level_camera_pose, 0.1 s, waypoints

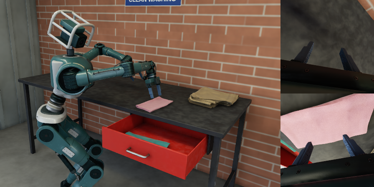R 123 504 1642, 25 95 -20, 64 -1 77, 79. L -9 467 1972, 39 79 48, 92 -30 -27, 70. Base. Camera 1377, 1 29 96, 100 -3 0
R531626660525595480564499577079 L498617743539579548592470473070 B500500500

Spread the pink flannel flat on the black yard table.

R531626661526594479563500578079 L498617743539579548592470474070
